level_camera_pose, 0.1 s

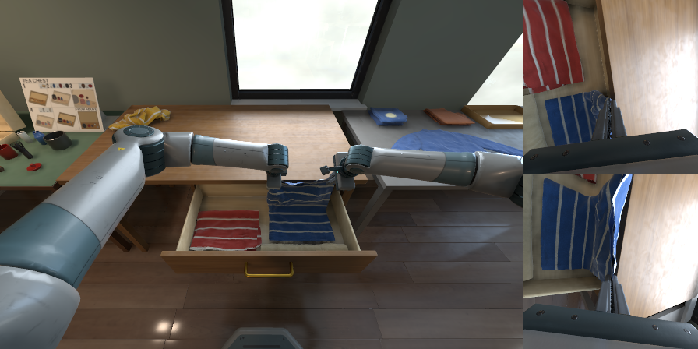R 283 602 554, 0 88 48, 0 -48 88, 3. L 40 596 555, 0 88 48, 0 -48 88, 3. Base. Head 0 45. Camera 1432, 0 71 70, 100 0 0
R571650388500588548500452588003 L510649389500588548500452588003 B500500500 E500500

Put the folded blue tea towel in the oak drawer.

R571653389500587550500450587000 L510651389500587550500450587000 E500499
